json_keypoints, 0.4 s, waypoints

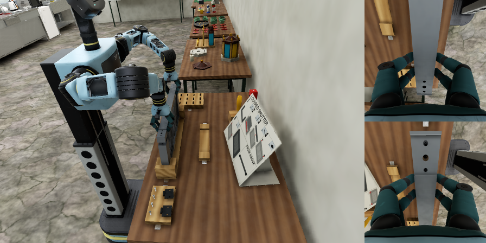R 322 -70 253, 1 0 -100, -100 0 -1, 32, tips 19 -23 130, 19 25 131, -19 24 131, -19 -23 131. L 322 289 251, 1 1 -100, -100 0 -1, 31, tips 18 23 130, 19 -25 131, -19 -25 131, -19 23 131. Base. Camera 528 -900 892, -11 80 -59, 99 8 -8
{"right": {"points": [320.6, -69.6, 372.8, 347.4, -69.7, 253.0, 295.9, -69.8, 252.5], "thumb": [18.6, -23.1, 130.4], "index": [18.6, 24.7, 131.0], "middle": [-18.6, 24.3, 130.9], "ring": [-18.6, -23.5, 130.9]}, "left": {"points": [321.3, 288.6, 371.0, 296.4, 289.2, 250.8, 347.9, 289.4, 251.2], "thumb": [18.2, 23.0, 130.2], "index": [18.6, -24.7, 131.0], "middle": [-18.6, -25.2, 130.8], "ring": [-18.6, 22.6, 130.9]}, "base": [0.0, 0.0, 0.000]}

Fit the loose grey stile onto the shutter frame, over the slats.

{"right": {"points": [320.7, -69.2, 356.5, 339.5, -69.5, 236.6, 302.5, -69.2, 236.5], "thumb": [18.6, -2.8, 122.9], "index": [18.6, -7.3, 117.3], "middle": [-18.6, -6.7, 117.3], "ring": [-18.6, 7.6, 117.3]}, "left": {"points": [320.9, 288.8, 354.3, 302.5, 289.4, 234.3, 339.3, 289.4, 234.3], "thumb": [18.3, 3.2, 122.7], "index": [18.6, 7.6, 116.3], "middle": [-18.6, 7.0, 117.0], "ring": [-18.6, -8.3, 116.3]}}
